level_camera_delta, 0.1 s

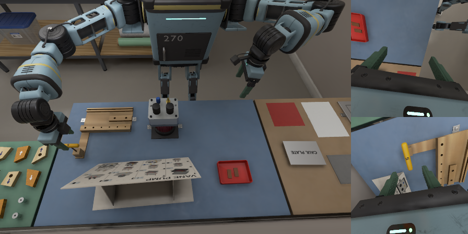R -418 652 286, 0 100 0, -3 0 100, 60. L 283 547 495, -8 100 0, 5 0 100, 104. Base. Camera 1643, 2 85 52, 100 -2 0

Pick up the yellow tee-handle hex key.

R488521499500500500475 L500500500 B500500500
